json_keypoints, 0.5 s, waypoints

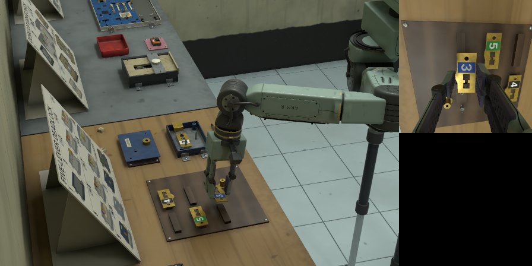R 706 254 58, 14 7 -99, 99 8 15, 33. Base. Camera 982 1520 1063, -15 -82 -55, -98 18 -1
{"arm": {"points": [689.0, 245.7, 177.0, 679.9, 251.5, 54.6, 731.7, 255.9, 62.2]}, "base": [0.0, 0.0, 0.000]}

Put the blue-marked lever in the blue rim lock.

{"arm": {"points": [696.0, 57.7, 184.7, 712.4, 61.6, 63.9, 753.2, 65.0, 77.3]}}
